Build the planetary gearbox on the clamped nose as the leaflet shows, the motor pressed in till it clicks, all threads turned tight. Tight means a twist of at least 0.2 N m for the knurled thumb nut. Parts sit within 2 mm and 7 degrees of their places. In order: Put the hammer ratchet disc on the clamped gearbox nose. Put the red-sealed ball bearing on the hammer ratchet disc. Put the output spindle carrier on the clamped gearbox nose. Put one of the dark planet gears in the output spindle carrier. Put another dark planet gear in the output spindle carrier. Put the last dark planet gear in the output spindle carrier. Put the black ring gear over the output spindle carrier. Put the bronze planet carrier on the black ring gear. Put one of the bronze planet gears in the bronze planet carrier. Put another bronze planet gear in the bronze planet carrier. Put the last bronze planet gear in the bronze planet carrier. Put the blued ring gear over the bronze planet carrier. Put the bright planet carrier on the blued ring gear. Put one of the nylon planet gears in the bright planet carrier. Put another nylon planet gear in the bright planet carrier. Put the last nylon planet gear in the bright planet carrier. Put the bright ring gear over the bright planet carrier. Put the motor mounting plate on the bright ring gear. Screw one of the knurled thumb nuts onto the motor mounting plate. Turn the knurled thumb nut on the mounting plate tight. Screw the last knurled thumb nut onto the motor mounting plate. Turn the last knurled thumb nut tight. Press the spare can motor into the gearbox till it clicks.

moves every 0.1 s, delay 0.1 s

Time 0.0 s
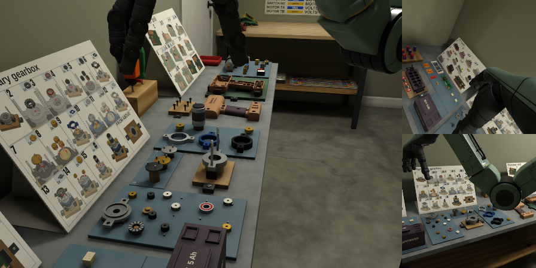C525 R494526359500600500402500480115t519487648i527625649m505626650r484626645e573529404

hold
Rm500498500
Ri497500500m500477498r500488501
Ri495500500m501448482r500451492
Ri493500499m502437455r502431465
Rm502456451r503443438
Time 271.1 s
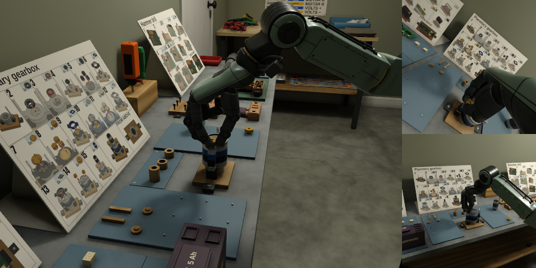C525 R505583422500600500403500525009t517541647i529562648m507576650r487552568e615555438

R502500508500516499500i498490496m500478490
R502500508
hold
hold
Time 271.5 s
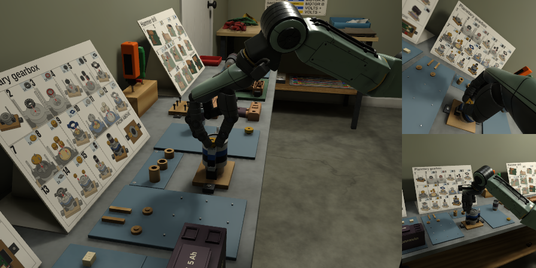C525 R505583422500600499409500540009t517541647i530561648m509577650r487552568e613554437

Rt506525491i499494497m499484493
Rt502507498i500498499m499495498
Rt500499500i499500500m499500500
R502500507i499501500
Rm500500499
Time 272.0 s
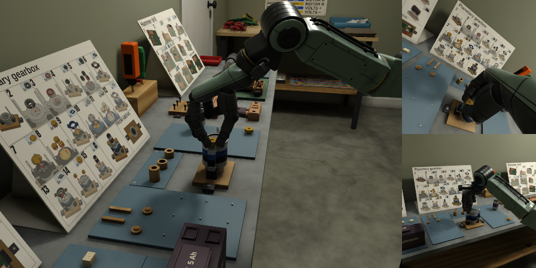C525 R505583422500600499409500541012t517539648i530563649m508578650r487552568e613554437

Rt500500499i499501500m501500500
Rt500497500i500503500m501503500
Rt501494500i500512500m500506500r500498504
Rt502494501i500518501m499506500r500499506
Rt502497501i500519502m499502500r500499506
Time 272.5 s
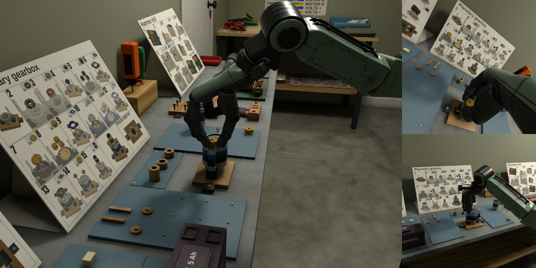C525 R505583423500600500409500541023t517535648i531571648m509583650r487551570e613554437

R501500503500498500500i499510501m500498500r500499506
R500500500500485500500i500500501r500498505
R500500498500472500500i500496500m500497500r500498504
R500500499500468500500t501500500m500497500r500499503
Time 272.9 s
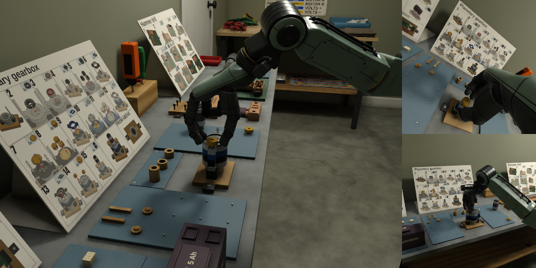C525 R506583424500600500404500527031t519533649i530582650m509583650r487549578e615555439

R501500500500468500500m500497500
R500500501500468501500
R500500500499469501500
R500499497499475500500
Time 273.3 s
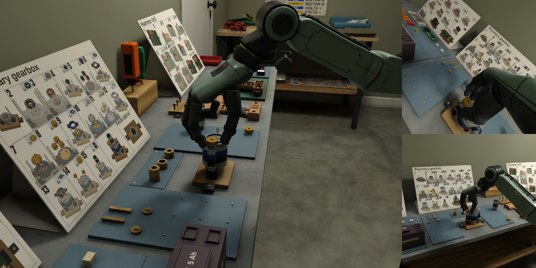C525 R506583424500600501402500478028t520533649i530580650m508579650r487548580e614555441

R501500496500482500500
R501500497500491500500
hold
hold
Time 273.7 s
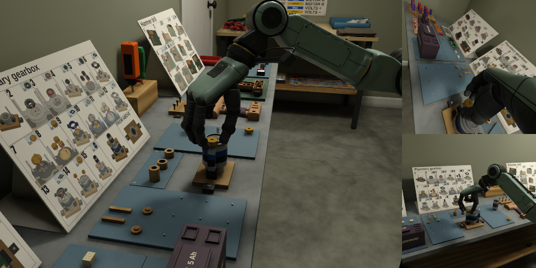C525 R506583423500600500410500457027t520533649i530580650m508579650r487548580e612554442

hold
Rt500502500i500499500m500497500
Rt500504500i500496500m500494500
Rt500504500
Rt500504500i500496500m500499499
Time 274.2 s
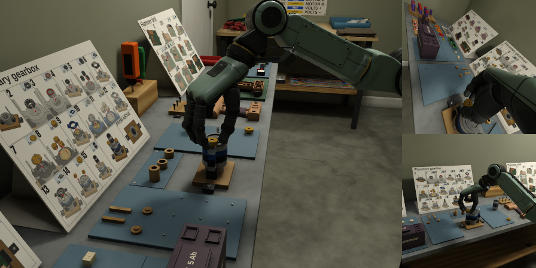C525 R506583423500600500409500458021t520536649i530577650m509576651r487548580e612554442

Rt500504500i500496500
Rt500499500i500496500
Ri500496500
Ri500496500
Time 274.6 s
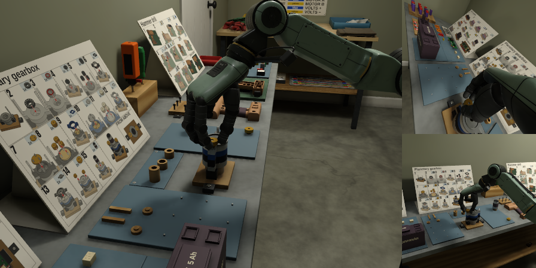C525 R506583423500600500409500458019t520536649i530572650m509577650r487548580e612554442

Ri500496500
Ri500495500m499500500
Ri500495500
Rt501510498i499496499m500496499r500500499
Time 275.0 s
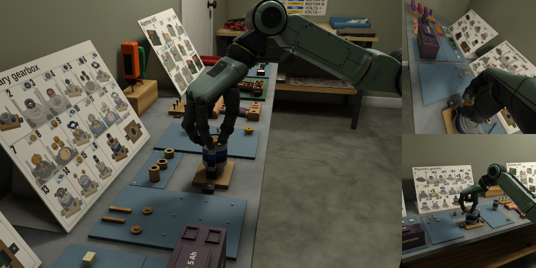C525 R506583423500600500409500458017t520536649i531568650m508577650r487548580e612554442

R500500501t502524492i498490495m500489495r500500497
Rt503532488i497486493m499485494r500500496
R500500501500502500500t502526491i498488495m499487495r500500496
R499499501500510500500t503528489i497489495m499485494r500500497
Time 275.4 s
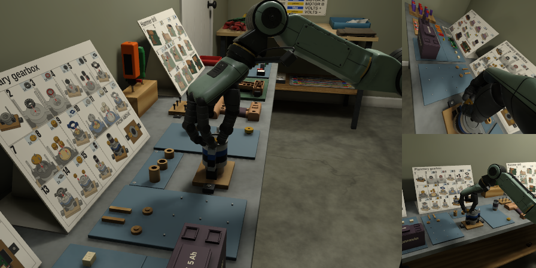C525 R506583422500600500409500458009t519541648i530562648m508576650r487548576e613554442

R497500502500517500500t504531487i498491496m499482492r500500497
R497500502500519500500t505534485i498491496m499480491r500500497
R498500504500520500500t500529487r500501497
R498500506500520500500t498528487i498490495m500478490r500501497
